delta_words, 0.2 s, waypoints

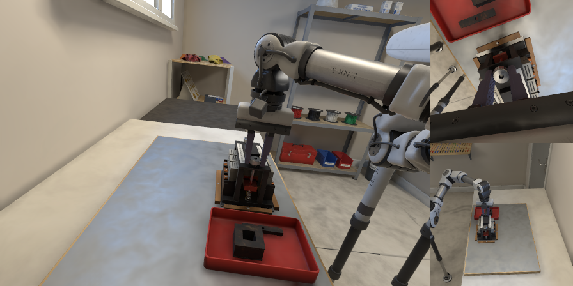R 115 213 450, 0 100 0, -99 0 16, 24. Base. Camera 364, 4 38 93, 99 -10 0

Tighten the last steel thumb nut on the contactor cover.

R right 0 cw 29 close 10
